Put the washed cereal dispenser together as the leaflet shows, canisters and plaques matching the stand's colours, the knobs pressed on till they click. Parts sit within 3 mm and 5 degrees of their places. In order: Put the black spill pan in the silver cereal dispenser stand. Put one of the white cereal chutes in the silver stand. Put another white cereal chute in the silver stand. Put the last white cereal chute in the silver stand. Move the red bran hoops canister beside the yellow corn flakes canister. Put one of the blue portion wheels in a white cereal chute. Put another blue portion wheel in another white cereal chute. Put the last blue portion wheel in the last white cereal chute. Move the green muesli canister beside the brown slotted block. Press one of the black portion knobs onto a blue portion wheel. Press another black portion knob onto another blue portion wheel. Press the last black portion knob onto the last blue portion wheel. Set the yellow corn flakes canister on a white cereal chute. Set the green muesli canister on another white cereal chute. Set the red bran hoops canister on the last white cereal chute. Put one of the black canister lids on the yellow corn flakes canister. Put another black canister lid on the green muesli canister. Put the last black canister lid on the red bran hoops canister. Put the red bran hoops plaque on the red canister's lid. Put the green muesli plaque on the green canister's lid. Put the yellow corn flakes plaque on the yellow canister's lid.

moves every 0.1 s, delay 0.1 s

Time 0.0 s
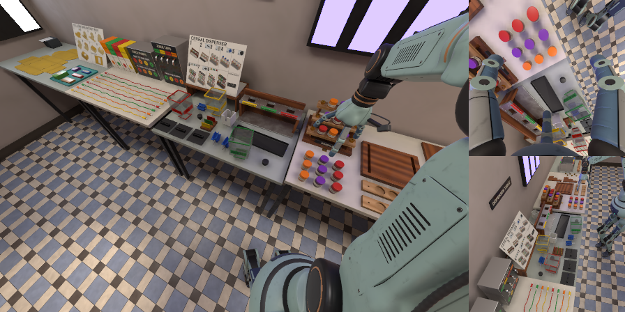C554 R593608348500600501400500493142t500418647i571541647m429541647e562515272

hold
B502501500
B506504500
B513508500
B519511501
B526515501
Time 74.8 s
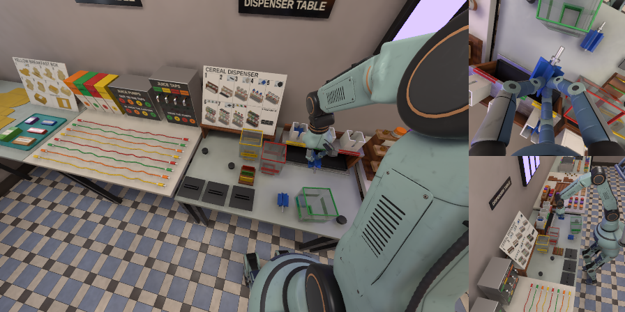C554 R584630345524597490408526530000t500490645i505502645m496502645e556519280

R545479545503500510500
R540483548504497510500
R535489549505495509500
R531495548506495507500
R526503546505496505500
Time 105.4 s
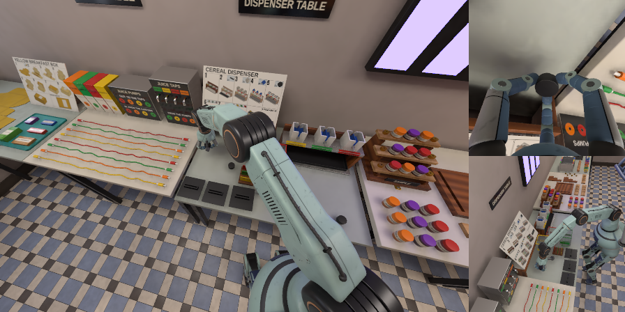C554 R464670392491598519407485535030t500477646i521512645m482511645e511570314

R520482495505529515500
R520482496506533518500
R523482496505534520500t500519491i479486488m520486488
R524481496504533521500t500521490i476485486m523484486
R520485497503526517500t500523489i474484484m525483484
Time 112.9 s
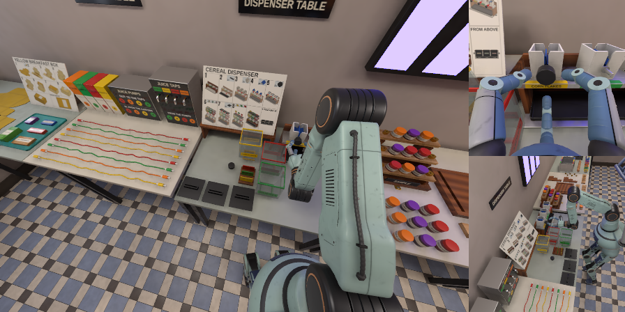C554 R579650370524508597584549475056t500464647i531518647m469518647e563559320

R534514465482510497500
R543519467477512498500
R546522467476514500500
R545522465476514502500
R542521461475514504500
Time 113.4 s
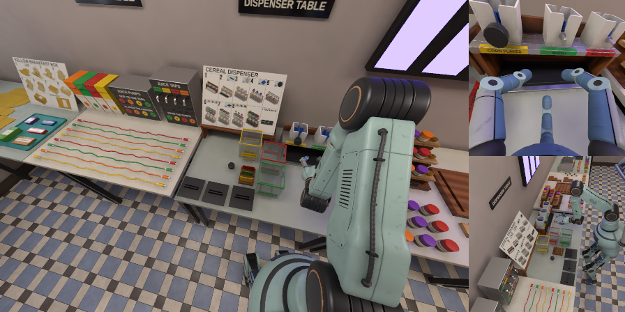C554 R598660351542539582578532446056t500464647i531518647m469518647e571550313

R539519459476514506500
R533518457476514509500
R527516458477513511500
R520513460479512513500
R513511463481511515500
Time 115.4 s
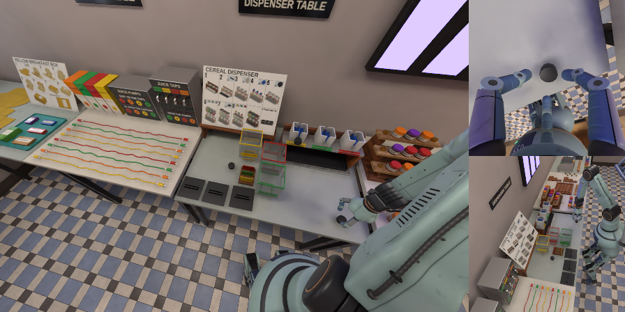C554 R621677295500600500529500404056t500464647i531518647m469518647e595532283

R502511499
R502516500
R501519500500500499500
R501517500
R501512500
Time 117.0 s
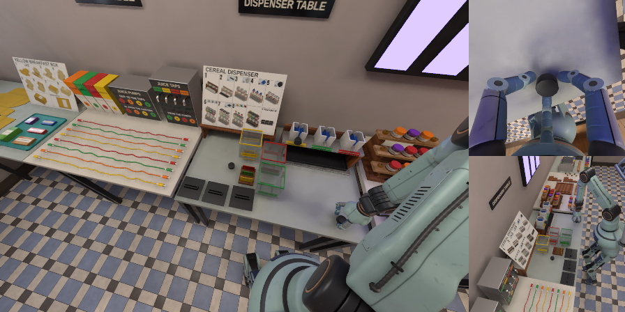C554 R622687295500600500529500404041t500472647i524514647m475514647e602540288

Rt500505500i496497500m504498500
Rt500505500i498499500m504498500
Rt500505498i493496497m506496497
R500499500t500513494i482490491m517490491
R500493501t500521489i472484483m527484484
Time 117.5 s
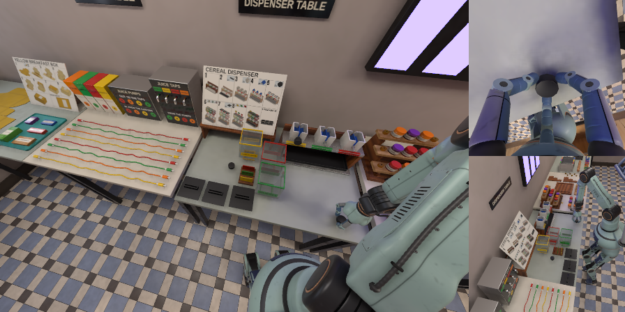C554 R622687295500600500529500404032t500477647i521512647m478512646e602540288

R500485506502498499500t500516492i478487488m521488489
R502479520504492497500t500514493i480489489m520489489
R503476534505485493500
R502476541505476487500
R500477543504468480500t500515493i479489488m522488488
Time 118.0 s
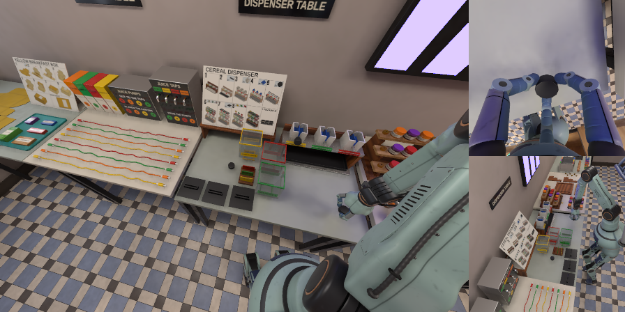C554 R623677306508599507545502411030t500478646i520511646m479512646e595534287

R497479540505466477500t500518492i476487486m525487486
R495480539508465475500t500520490i474486484m527485484
R494481536511468476500t500521490i473485483m528485483
R492482533513470478500
R493483528514474480500
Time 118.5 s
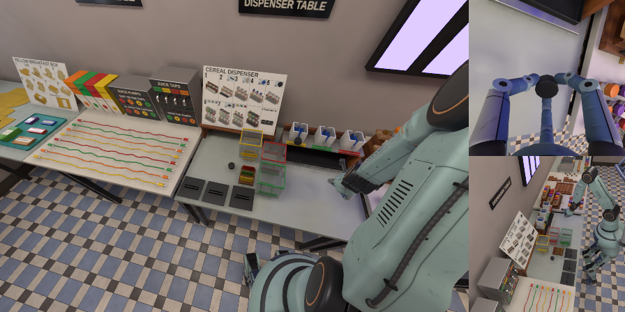C554 R622665328538586535586481453029t500478646i519511646m479512646e580529289

R495485523516477482500
R500485518518481484500
R504485514519484487500
R512485511520486488500
R521486510522488488500
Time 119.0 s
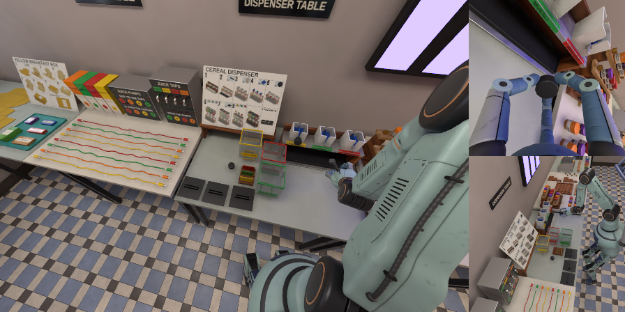C554 R621656340540556573590463478029t500478646i519511646m479512646e585533293

R533485511526489488500
R541485513528489487500
R538491520524489488500
R531498526519488489500
R519507521512491492500i472486483
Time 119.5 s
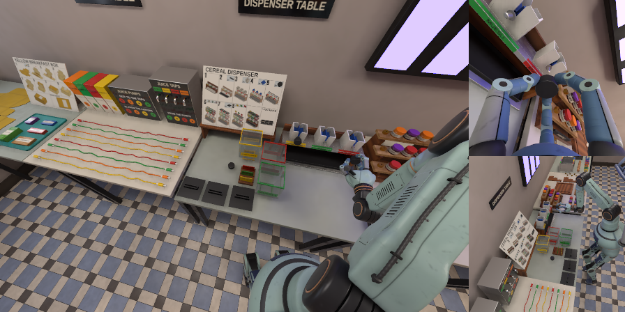C554 R638647351529509595585453479029t500479646i519511646m479512646e609553294

R508514510506496497500
R503511503t500518491i475487485m526486485
Rt500513494i480490489m521489489
hold
hold
hold
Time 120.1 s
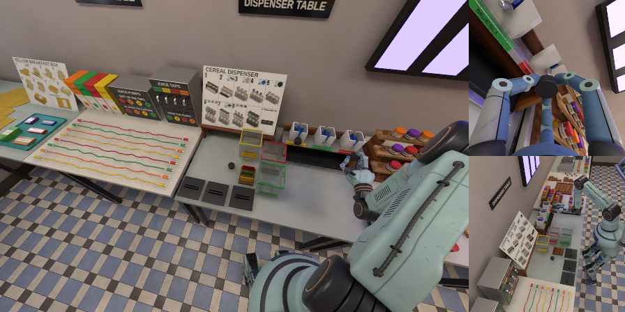C554 R641651355523500597584450480030t500478646i519512646m479512646e616565296

hold
R502499501
R503497502
R502497504
R501499505
R501500505
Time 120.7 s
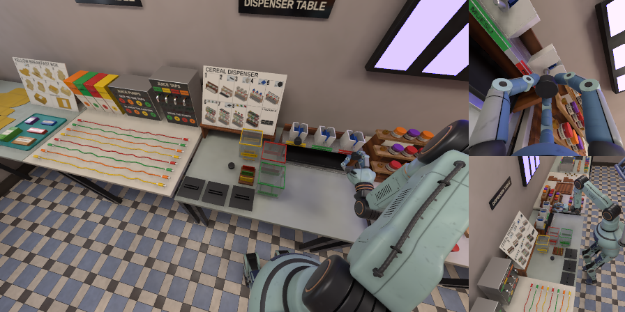C554 R642650356523500597584450480030t500478646i519512646m479512646e616564296

R502500505
R501500505
R501500505
R501500505
R501500505
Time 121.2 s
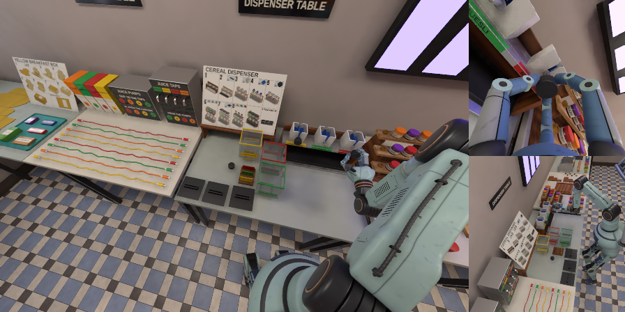C554 R643650359523500597584450480030t500478646i519512646m479512646e615564297

R501500505
R501500505
R502500505
R502500505
R501500505
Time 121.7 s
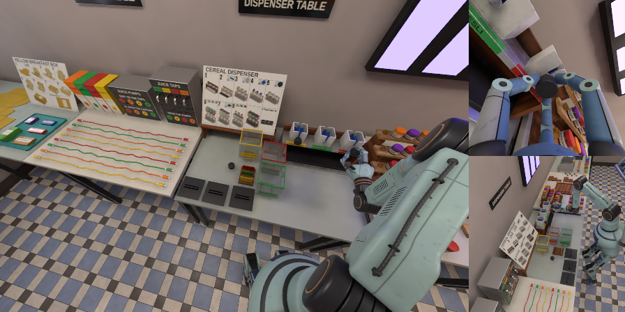C554 R643650362523500597584450480030t500478646i519512646m479512646e614564298

R501500505
R501500506
R501500506
R501500505
R501500505t500515493i479490488m523489488
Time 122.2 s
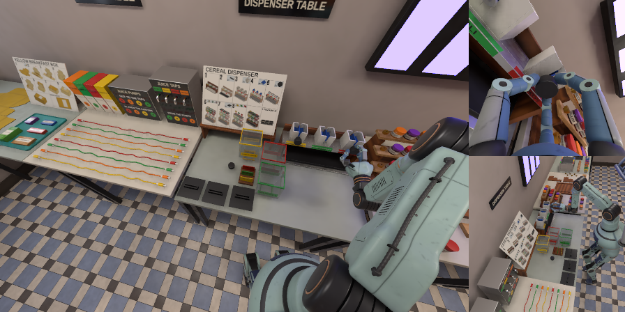C554 R644650365523500597584450480030t500478646i519511646m478512646e613565299

Rt500517492i476489487m526487486
R500500500t500519491i474487485m528486484
Rt500520490i473486483m529485482
hold
hold
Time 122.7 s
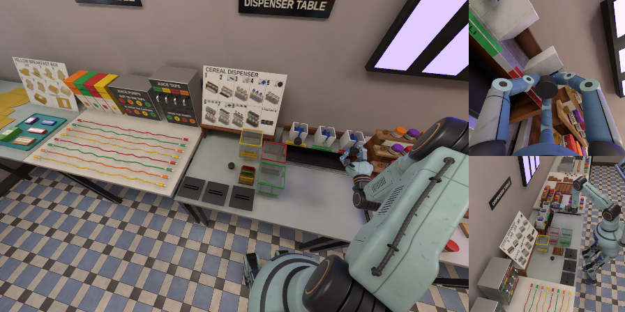C554 R644650364523500597584450480029t500479645i519512645m478512646e613565299

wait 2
Rt500514494i480490490m522489489
R500501500t500504499i494497498m507497498
Rt500499500i501501500m499501500
R500500500t500497500i502501500m497502500
Rt500495500i504502500m496502500
Rt500487500i511506500m491505500
Rt500489500m493504500
R499500495500499500500t500493500i507503500m496503500
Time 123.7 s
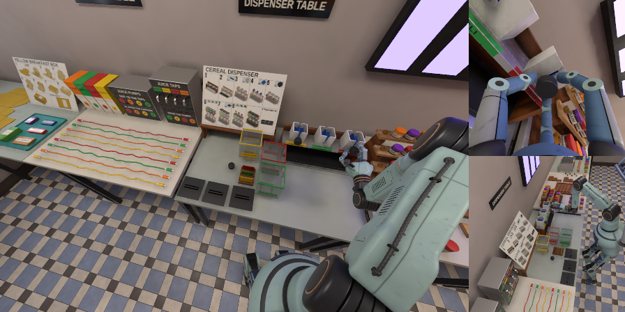C554 R644650364523500597584450480043t500471646i525515646m473515646e613565299

R497500487
R496492483
R496481484
R491467491
R483456498500499500500
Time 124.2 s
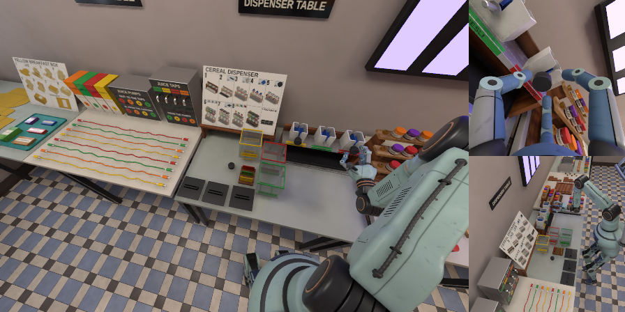C554 R642646358522500597584450481056t500464646i531518646m469518646e614560295

R467460502498497500500
R450474504496494501500
R445490504491493501500
R447501503485495499500
R456506502480496496500
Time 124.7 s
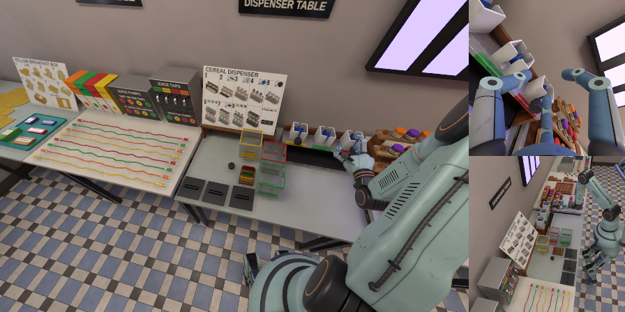C554 R622630359516508598586450490056t500464646i531518646m469518646e597540292

R467506501477497493500
R473504502477498492500
R474503504478497492500
R470503506478496492500
R467502507478495493500
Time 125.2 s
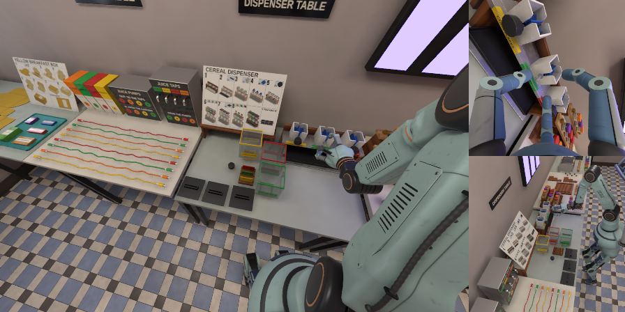C554 R602633360514544589579441517056t500464646i531518646m469518646e575524284

R463502508479493494500
R458502510479492495500
R453503511480491496500
R449503512480490497500
R443503511480489497500
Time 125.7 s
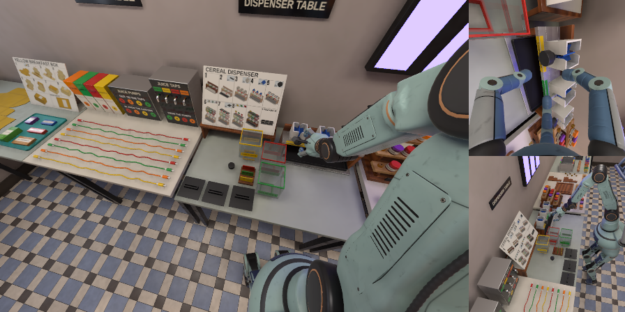C554 R580636364510573567568445549056t500464646i531518646m469518646e560517277

R439504510480489497500
R435506508480488498500
R433507506481488499500
R434506504482488499500
R435506501482488499500
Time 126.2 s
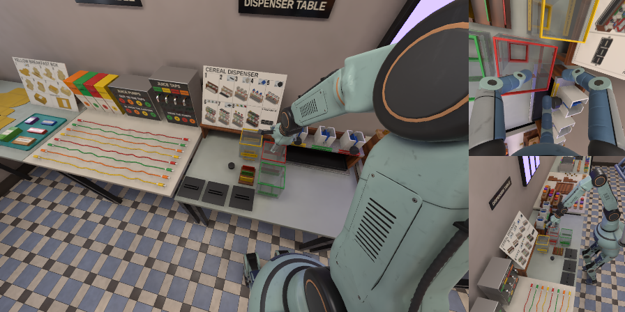C554 R547638369504592538552466578056t500464646i531518646m469518646e550520283

R436506500483488499500
R436507499484488500500
R439515498486489500500
R444524497488489500500
R455538498492491501500
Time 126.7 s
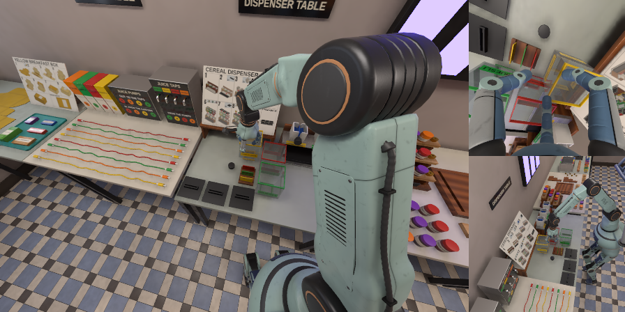C554 R511642368501600509532492595056t500464646i531518646m469518646e536531296

R472551499496495501500
R486558499498498501500
R496556500
R501544500
R501529499
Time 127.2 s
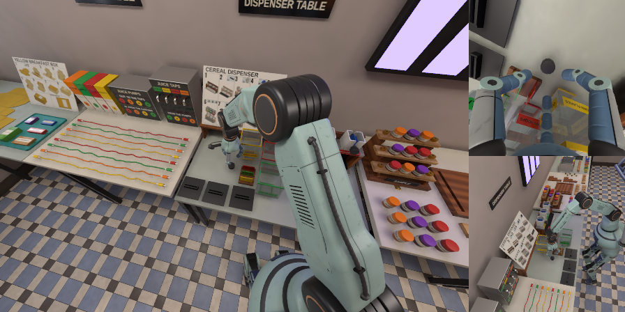C554 R496669367501600499523501597056t500464646i531518646m469518646e525549309

R501514499
hold
hold
R500500500
hold
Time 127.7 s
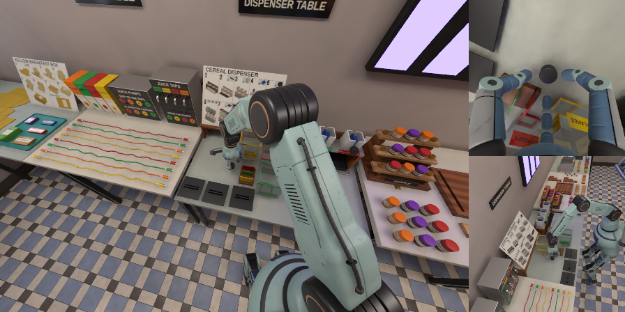C554 R497677367500600500523500597056t500464646i531518646m469518646e524553311

hold
R500508502
R499517503
R499521502
R500519501
R501512500
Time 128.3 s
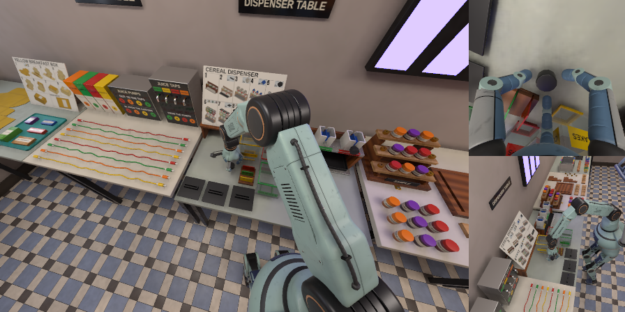C554 R496684367500600500523500597056t500464646i531518646m469518646e523557314

hold
hold
hold
Rt500504500i496498500m504498500
R499500499
R499501499m504498500
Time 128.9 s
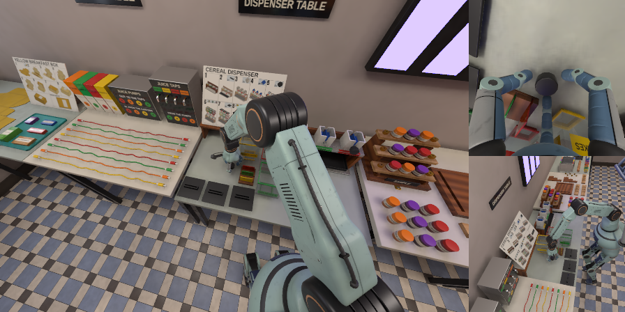C554 R496686367500600500523500597052t500466646i530517646m471517646e522559315

R500501500t500504500i496498500m504497500
R500501500m504497500
R500501500t500503500i497498500m504498500
Rt500503500i497498500m504498500
Rt500503500i497498500m504498500
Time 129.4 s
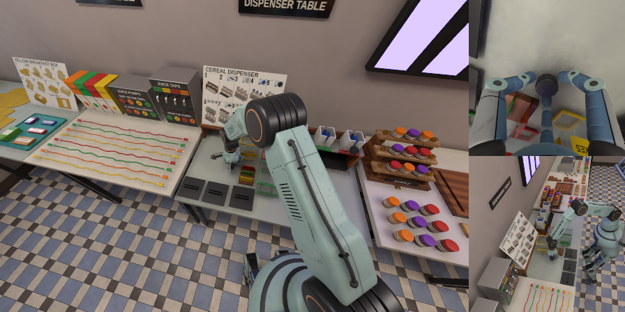C554 R496687367500600500523500597040t500471646i525514646m477514646e522560315

Rt500503500i497498500m504498500
Rt500503501i497498501m504497500
R500499500t500499501i499500501m500499500
R501493500t500507497i490495496m510494495
R501484500t500516492i479488488m521488488
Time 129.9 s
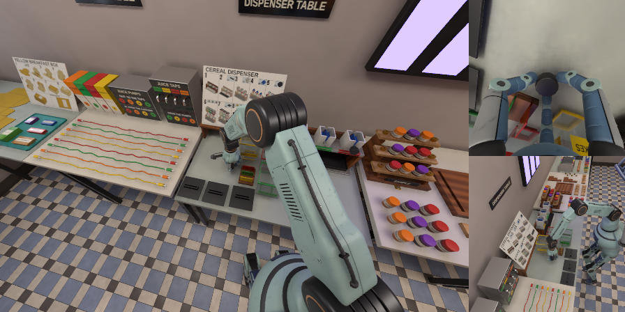C554 R496686367500600500523500597035t500473647i523513647m479512647e522560315

R501471500t500523489i472484482m528484482
R501460500
R503449500t500521490i474485484m527485483
R507441500
R514437500
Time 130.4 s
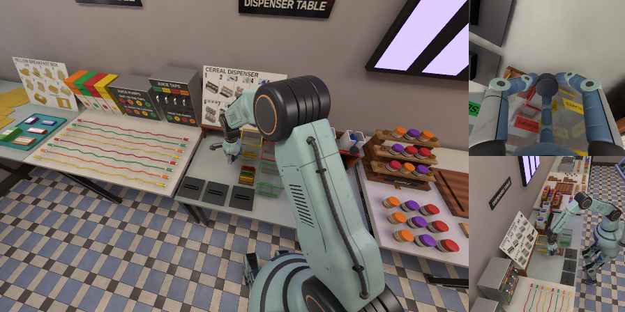C554 R498665367500600500523500597030t500476646i521511645m481511646e526548308

R521437500
R532445499499501499500
R542452499500503499500
R552466500503508500500
R560478501507512500500
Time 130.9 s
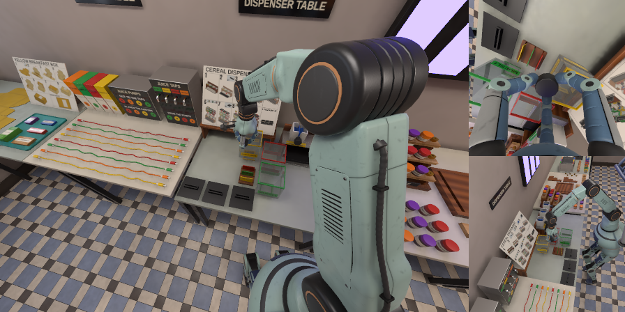C554 R515635367500600502526499596030t500476645i521511645m481511646e537530296

R563489502512514499500
R564495503516515499500
R565500502519516500500
R563503499521516500500
R559505497521514500500
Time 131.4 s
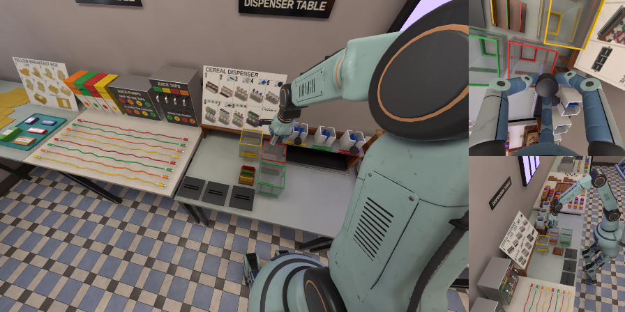C554 R550630369503596529552474581030t500476645i521511645m481511646e550519282

R554507495521513500500
R548509493520512500500
R543510493519510500500
R538511493519509501500
R533510493518508502500
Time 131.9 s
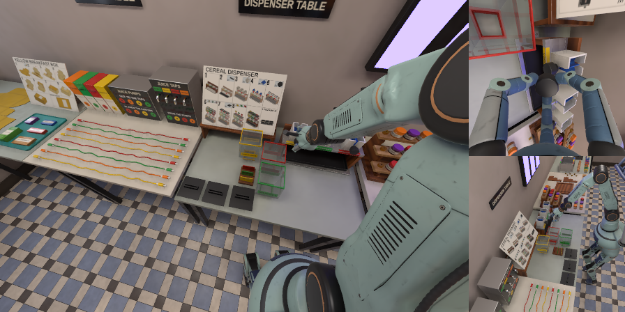C554 R577634366512579560568449553030t500476645i521511645m481511646e557516276

R527511492518507502500
R521511493518506502500
R517510494518505503500
R513510495518504504500
R510511497519503504500
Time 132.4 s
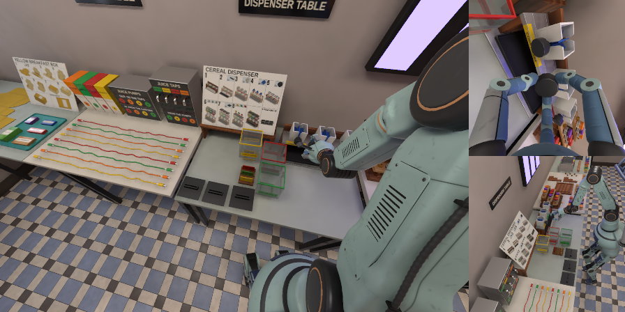C554 R590639363516555582576440525030t500476645i521511645m481511646e566522285

R507511498519502505500
R505510499519501506500
R504511500520501506500
R505512502522501506500
R510513502522501506500
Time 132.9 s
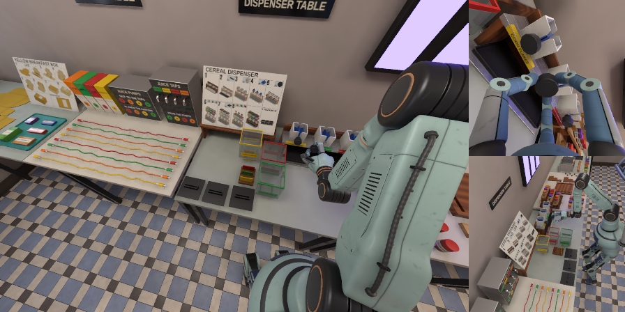C554 R594645363515524596583444501030t500476645i521511645m481511646e578540303

R523513501518503504500
R534513500514506502500
R532509499508506501500
R523506498503504500500
R512503498501502499500
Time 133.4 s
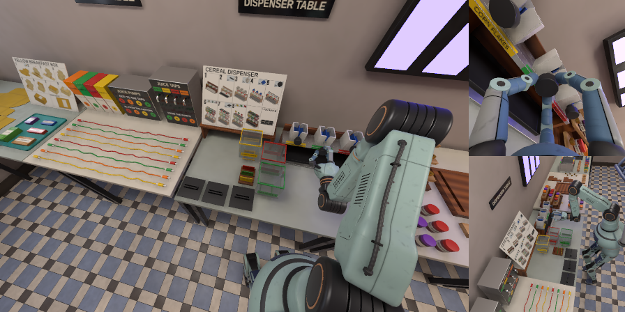C554 R608650362522501598585450481030t500476645i521511645m481511646e593563312

hold
hold
hold
R501499501
R502499502
R502499503
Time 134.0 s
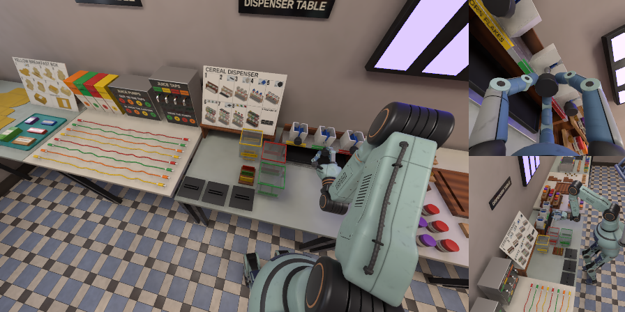C554 R610650362523500597584450480030t500476645i521511645m481511646e595564312

R502500505i473487484m526485484
R501500505
R501500505
R501499505
R501500505
